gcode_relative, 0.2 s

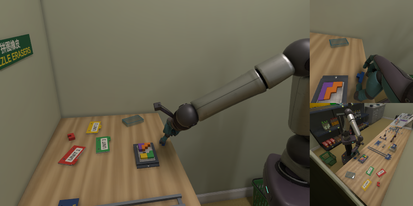R 575 43 41, 40 4 -92, 17 -98 3, 31, tips 15 15 107, 16 79 108, 6 44 74, -10 40 66, -21 39 60. Base. Camera 361 713 512, 32 -85 -41, -93 -37 4

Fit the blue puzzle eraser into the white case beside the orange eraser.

G91 G1 X-0.3 Y-3.1 Z-4.6 A-0.5 B-0.2 C-1.1 S30.6
